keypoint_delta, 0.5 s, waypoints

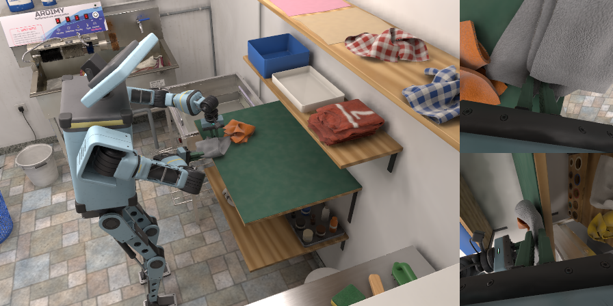R -203 1183 1426, 86 20 48, -17 98 -11, 8. L -139 1185 1563, 6 100 1, -98 6 -18, 11. Base. Camera 2092, -3 64 77, 100 5 0

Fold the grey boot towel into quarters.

R500500500499504499501495500 L495497500507500501495501499 B500500500
